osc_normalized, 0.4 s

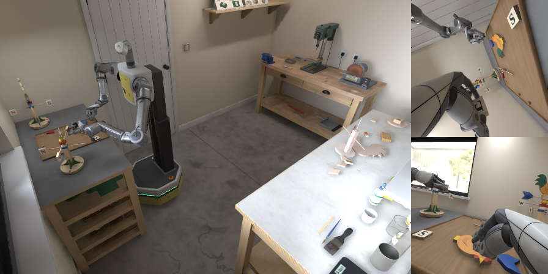R 402 -247 936, 40 50 -77, 89 -1 46, 0, tips 18 45 134, 26 55 136, 7 53 135, -11 45 65. L 626 49 1067, 87 -43 -24, 42 90 -8, 24, tips 15 -23 122, 17 -77 124, 7 -48 68, -11 -46 60. Base. Camera 750 1804 2081, -50 -63 -59, -78 62 0

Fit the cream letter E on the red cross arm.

[0.000, 0.000, 0.000, 0.000, 0.000, 0.000, 1.00, 0.000, 0.000, 0.000, 0.000, 0.000, 0.000, 0.000, 0.000, 0.000, 0.000, 0.000, 0.000, 0.012, 0.023, 0.000, 0.000, 0.000, 0.000, 0.83, 0.000, 0.000, 0.000, 0.000, 0.000, 0.000, 0.000, 0.000, 0.000, 0.000, 0.000, 0.000, 0.000, 0.000, 0.000]
